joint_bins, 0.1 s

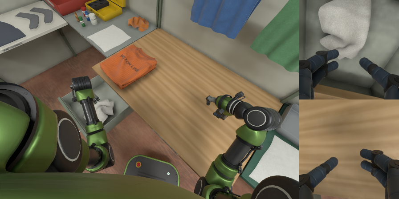R joints 13 -4 144 45 -97 130, 449 -204 981, 35 7 -93, -51 -82 -26, 39, tips 0 -28 145, 12 27 146, -12 28 147. L joints 35 -1 116 -18 -81 -145, 416 480 823, 8 -5 -100, 33 94 -2, 36, tips 0 27 145, 12 -26 146, -12 -26 146. Torso joints 568. Base. Head 15 60. Camera 97 18 1557, 48 13 -87, 26 -97 0

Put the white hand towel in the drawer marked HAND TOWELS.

128 128 128 128 128 128 79 128 128 128 128 128 128 128 128 128 131 127 128 129 124 138 67 128 126 128 128 129 128 128 130 127 128 128 128 128 128 128
